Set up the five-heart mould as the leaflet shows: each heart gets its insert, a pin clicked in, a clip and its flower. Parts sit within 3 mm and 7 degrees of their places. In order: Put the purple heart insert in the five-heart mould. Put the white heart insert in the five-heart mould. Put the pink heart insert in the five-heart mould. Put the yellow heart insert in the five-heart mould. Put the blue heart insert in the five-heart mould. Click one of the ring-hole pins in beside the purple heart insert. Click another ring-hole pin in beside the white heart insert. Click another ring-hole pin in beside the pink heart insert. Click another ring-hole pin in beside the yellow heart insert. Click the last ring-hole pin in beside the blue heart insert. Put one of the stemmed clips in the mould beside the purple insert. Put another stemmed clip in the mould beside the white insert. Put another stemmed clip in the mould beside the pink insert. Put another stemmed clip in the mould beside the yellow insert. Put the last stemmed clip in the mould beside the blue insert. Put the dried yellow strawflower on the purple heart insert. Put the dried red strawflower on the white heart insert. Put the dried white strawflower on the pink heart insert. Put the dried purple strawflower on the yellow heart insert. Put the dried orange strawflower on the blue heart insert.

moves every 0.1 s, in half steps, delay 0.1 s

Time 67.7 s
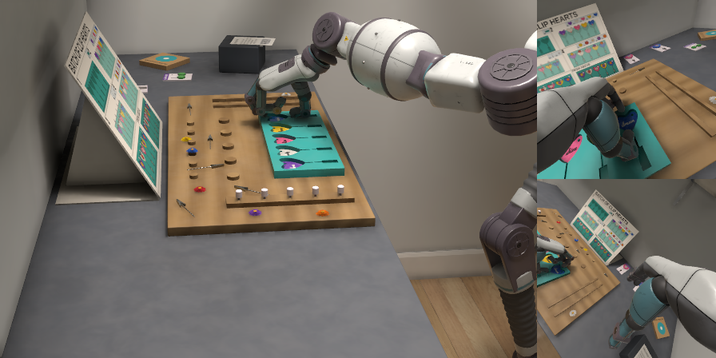C524 R501609789499600499412499453119t521486652i530630654m506630655e599478835 L509671717496596528600503502024t524473634i525412635m508446593e610623611

L505472479497502500500t500491500i501505500
L513470455494506500500t500495500
L519468430493510501500t501501498i501504498m500500499
L524474409490512501500t500505500i500502500m500500501e540456432
L527488395487512501500t500502500i500502500m500500501e550454428
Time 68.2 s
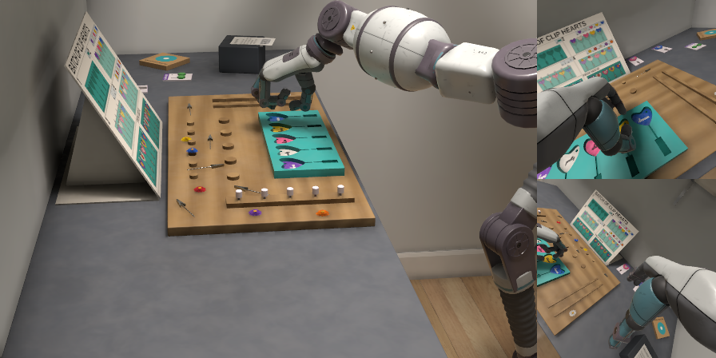C524 R501609789499600499412499453119t521486652i530630654m506630655e599478835 L513663702496598522600505496014t524467633i526420634m508446592e616615599

L529496388487514501500t500497501e559460428
L530502386487514501500e564464431
L530502386487514501500t500498499i500503499m500500499e565464435
L529500388487514501500t500493497i501508497m500500496e567464440
L530500386487514501500t500498500i500499501m500500499e568464444
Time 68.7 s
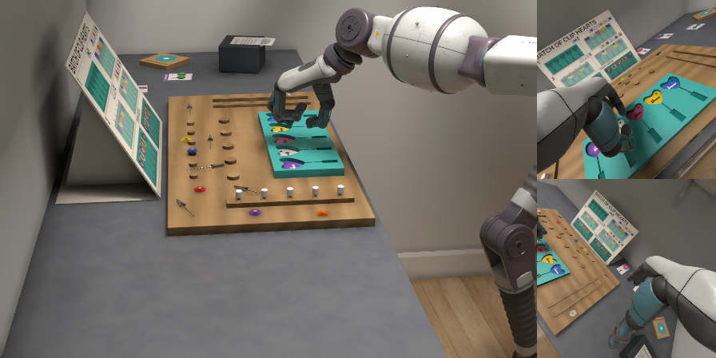C524 R501609789500600499412499453119t521486652i530630654m506630655e599478835 L521663670496599510598506482009t524463632i527424634m508446592e634605581

L530498386487514504500t500500501m500500501e568462450
L531500388487514504500
L529500388487514504500i500499500
L529502388489514503500
L530502386487512504500e570466467
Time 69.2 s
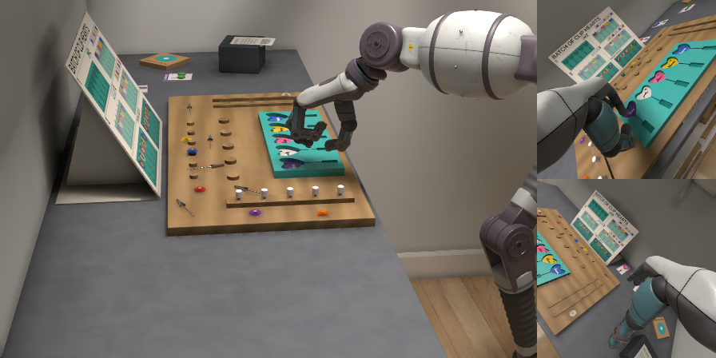C524 R501609789499600499412499453119t521486652i530630654m506630655e599478835 L530663639492600498595507468010t524463633i526420635m508446593e654596569

L528502393489512505500
L524506409490510504500
L519514433493508501500
L511512456496506501500
L505508479
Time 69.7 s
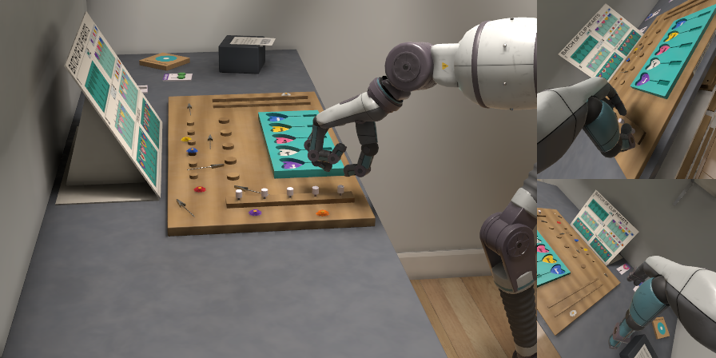C524 R501609789499600499412499453119t521486652i530630654m506630655e599478835 L535665618488599491591507460010t524463633i526421635m508446593e666592564

L503504492
hold
L500500500
hold
L500506500
L500514500
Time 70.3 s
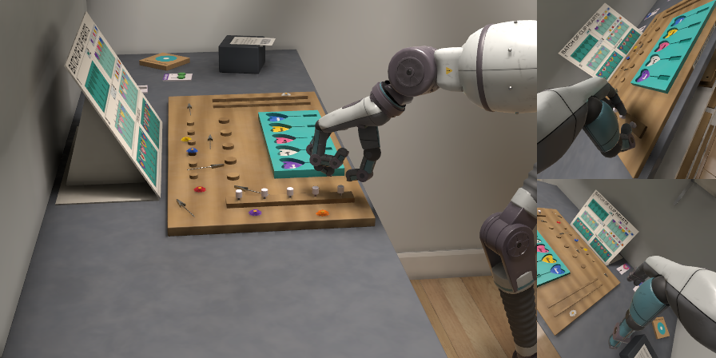C524 R501609789499600499412499453119t521486652i530630654m506630655e599478835 L536666616488599491591507459010t524463633i526420635m508446593e668592564

L500520500
L499522499499498501500e496504501
L500520500
L500516500
L500510500
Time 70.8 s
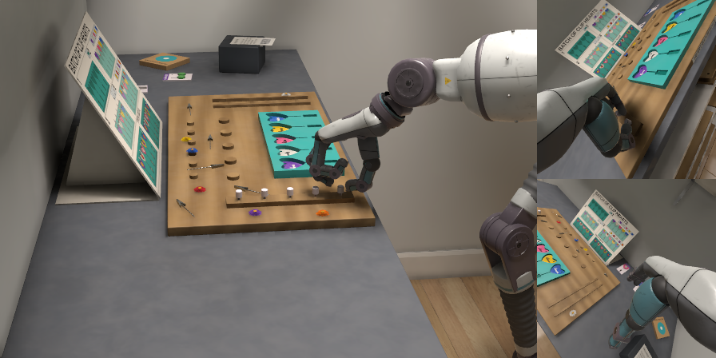C524 R501609789499600499412499453119t521486652i530630654m506630655e599478835 L536671616488599490591507460010t524463633i526420635m508446593e667593564

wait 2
Lt500498500i500502500
Lt500494500i500505500
hold
Li501505500
Lt500498500i501505500
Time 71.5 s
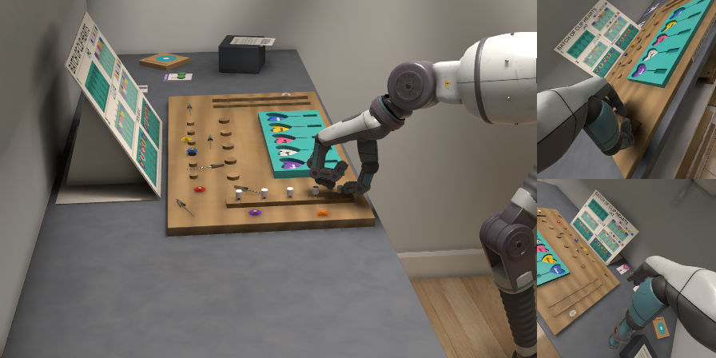C524 R501609789499600499412499453119t521486652i530630654m506630655e599478835 L536672616488599490591507460003t524459633i526424635m508446593e667594564

Lt500498500i501505500
Lt500502500i500501500
Lt500500499i500501499m500500499
Lt500497498i500503498m500501496
hold
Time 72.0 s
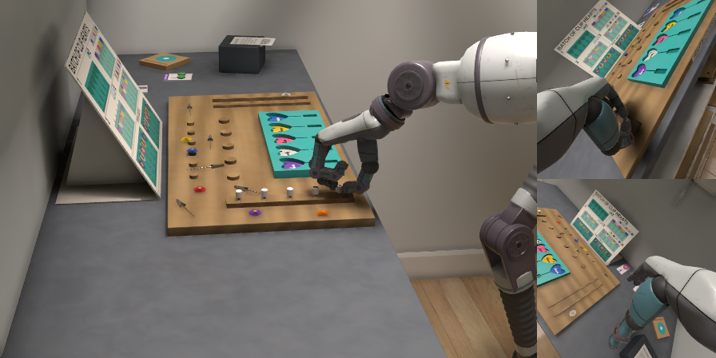C524 R501609789499600499412499453119t521486652i530630654m506630655e599478835 L536671616488599490591507460001t524459634i527428635m508446593e667594564

Lt501495498i501504498m500500496
Lm500500496
Lm500500496
Lt500496499i500503499m500500496
Lm500500496
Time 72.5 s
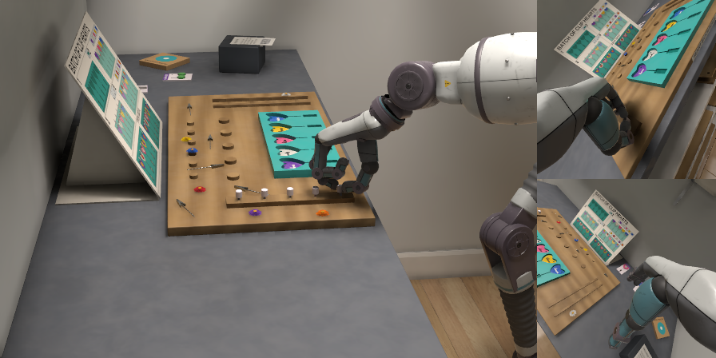C524 R501609789499600499412499453119t521486652i530630654m506630655e599478835 L536672616488599490591507460000t524457633i528429635m509446586e667594564

L500498500m500500496
L500490500
L499480501m500499497
L493472510
L485466522
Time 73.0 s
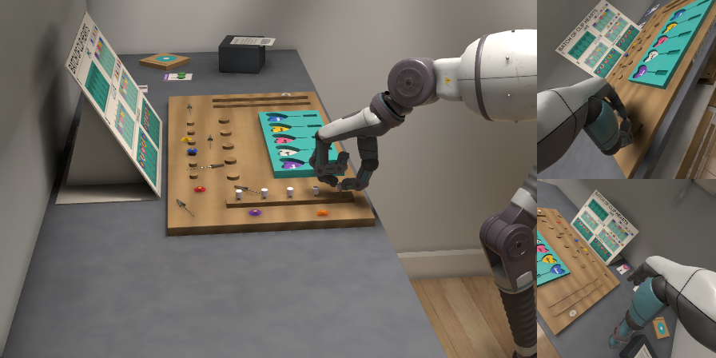C524 R501609789499600499412499453119t521486652i530630654m506630655e599478835 L536669616488599490591507460000t524457633i527429635m509445580e667593564

L470462544
L459464564e439492517
L450478578
L444492583500502500500
L444502586
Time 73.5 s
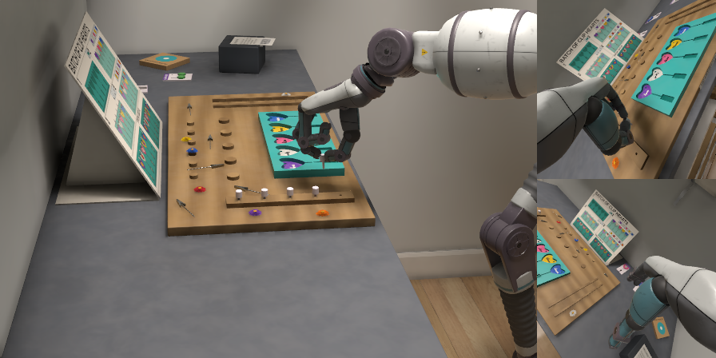C524 R501609789499600500412499453119t521486652i530630654m506630655e599478835 L525661631488599490591507460000t524457633i527429635m509445579e651593569

L445502585500500500500e420512540
L453506575e430510539
L460514563e442514535
L473530542
L485536525
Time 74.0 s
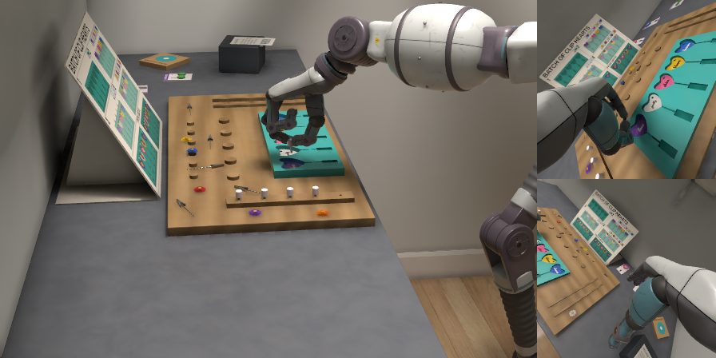C524 R501609790500600500412499453119t521486652i530630654m506630655e599478835 L512663651489599490591506459000t524457633i527429635m509445579e633597579

L493530510
L500520503
L500508500
hold
L500500500
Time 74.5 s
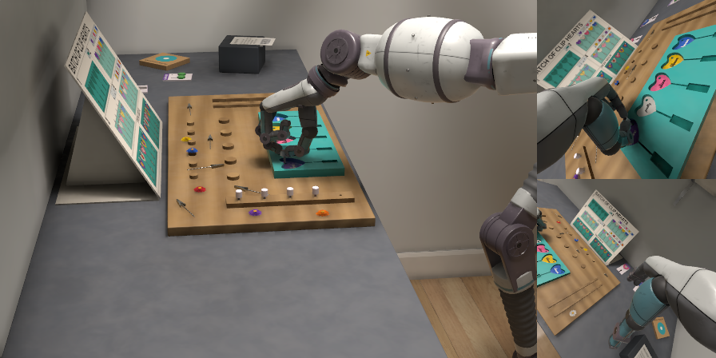C524 R501609789499600499412499453119t521486652i530630654m506630655e599478835 L511669653488599490591507460000t524457633i527429635m509445579e632600580

hold
hold
L503500500
L504502502
hold
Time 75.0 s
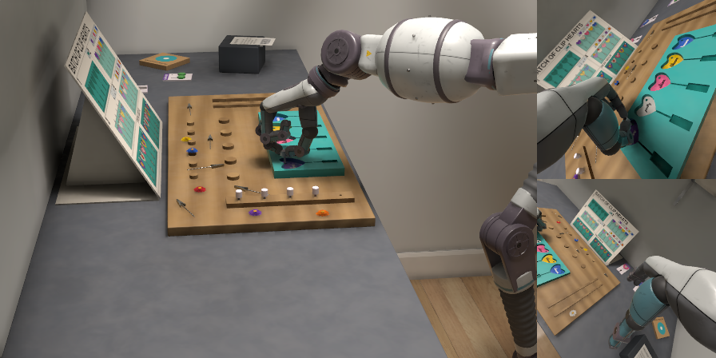C524 R501609789499600499412499453119t521486652i530630654m506630655e599478835 L511669653488599490591507459000t524457633i527429635m509445579e633601580

L499504501
L497506500
L497506500
hold
hold
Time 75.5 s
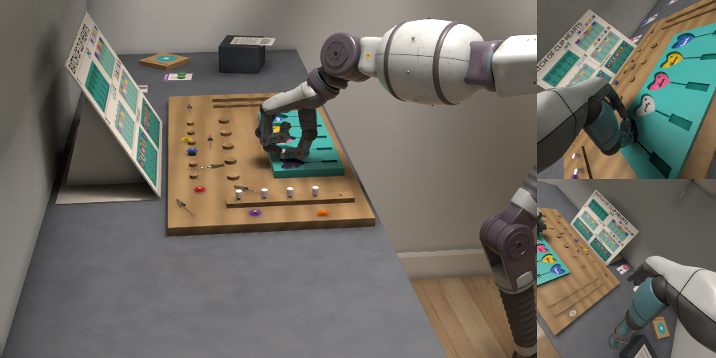C524 R501609789499600499412499453119t521486652i530630654m506630655e599478835 L511670653488599490591507459000t524457633i527429635m509445579e632601581

hold
L501502499t502493496i502508496m500500501
L504504496t502487493i502513493m500500502
L504506496t503484492i503515492m500499501
L503510497m500499499
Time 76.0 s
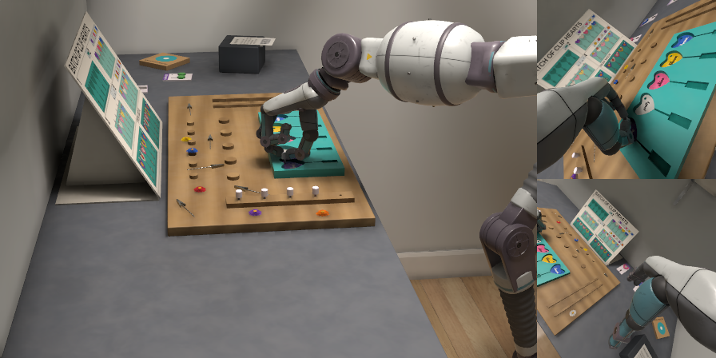C524 R501609789499600499412499453119t521486652i530630654m506630655e599478835 L511671653488599490591507459000t524456633i527430634m509445580e633602580

L501514499t503483492i503515492
L503518497
L503524497
L502526496
hold
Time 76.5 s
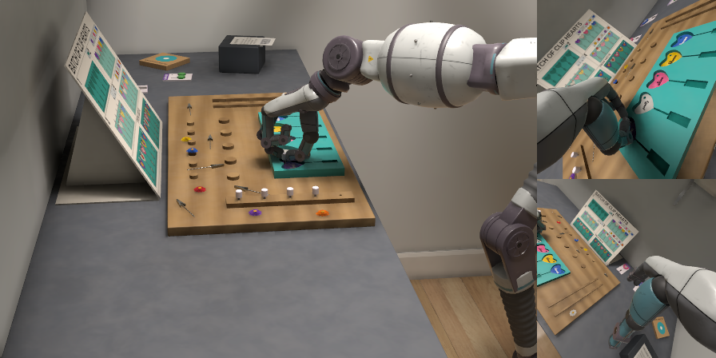C524 R501609790499600499412499453119t521486652i530630654m506630655e599478835 L511671653487599491591508459000t523456632i527430634m509444579e633602580

L503524497
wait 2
L501516499
L501508499
L500502500
L500496500
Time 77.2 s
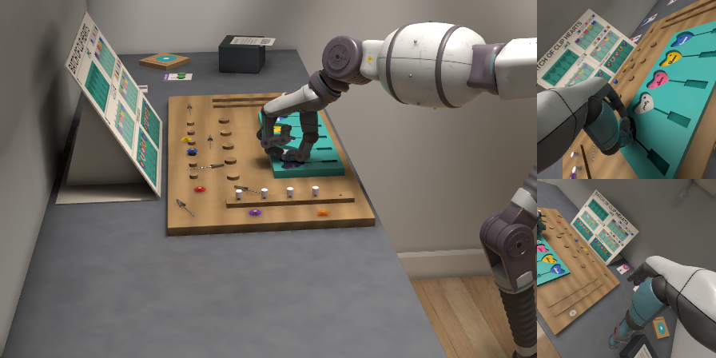C524 R501609789500600499412499453119t521486652i530630654m506630655e599478835 L511671653488599491591507460000t523456633i527430634m509444579e633602580

L500494500
hold
Lt502488494i502512494m500500499
Lt502487493
Lt502490495i502510495
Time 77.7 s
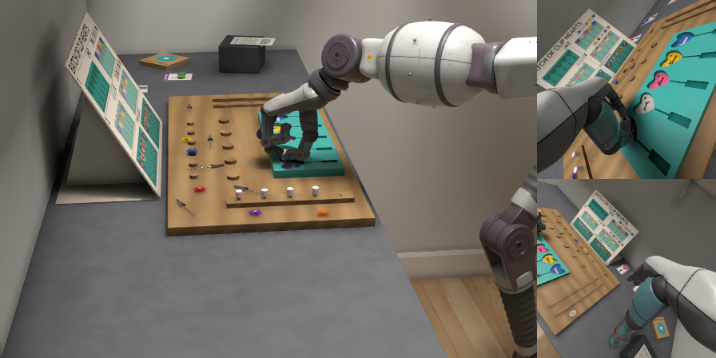C524 R501609789499600499412499453119t521486652i530630654m506630655e599478835 L511671653488599490591507460000t524456633i527430635m509444578e633602580

L500500500t501496498i501504498m500500501
L500502500t500501500i501500500
Li500499500
hold
Lt500501500i499499500
Lt500503500i499497500
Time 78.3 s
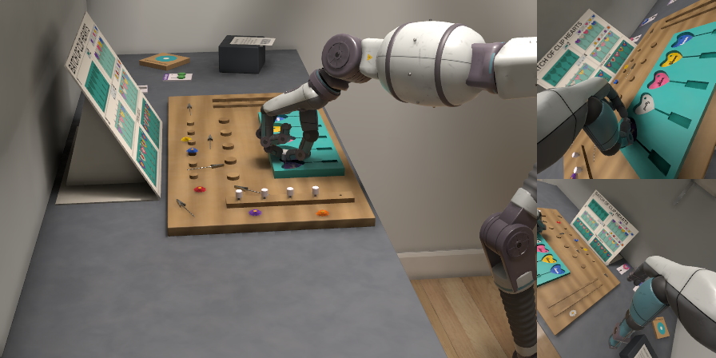C524 R501609789499600499412499453119t521486652i530630654m506630655e599478835 L511671653488599490591507459001t523458633i527428635m509444579e633602580

Lt501507501i499492500m500501504
L500502500t501508500i499490500m500502508
Lt500504500i499494500m500502509
Lt500501499m500500507
Lt500498500i500502500m500499506
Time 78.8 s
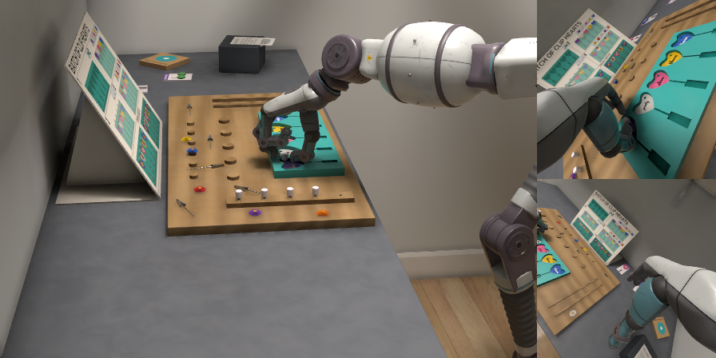C524 R501609789499600499412499453119t521486652i530630654m506630655e599478835 L511671653488599490591507460012t524465634i526419635m509446588e633602581

L500494500t500498499i500502499m500499503e500490497
L500488497t500499500i500501500m500500502e500484494
L505480485t500499500i500501500
L514478468t501497499i501503499m500500498
L520474440t501496498i501504498m500501496
